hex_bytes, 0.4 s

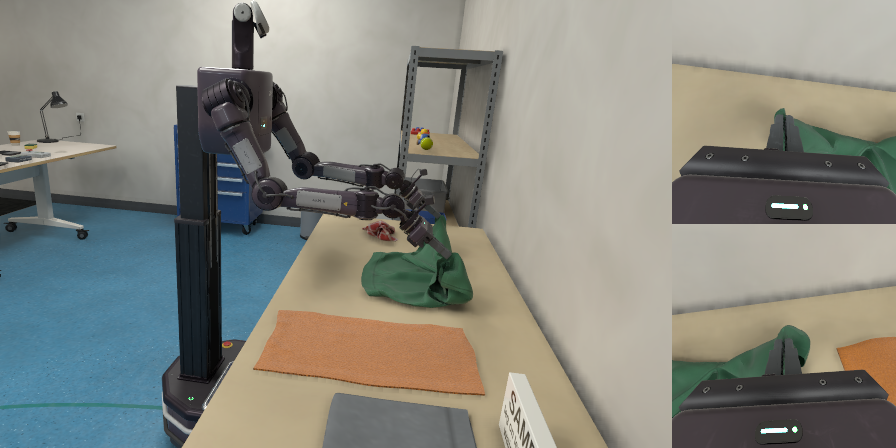R 347 455 1252, 79 59 -15, -19 0 -98, 2. L 407 454 1669, 80 59 -11, -11 -3 -99, 3. Base. Camera 1417, 2 29 96, 100 -6 0

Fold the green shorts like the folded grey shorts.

7437EEACB81C79C7F8FA073E7FCAC37F97B080CF56800800800
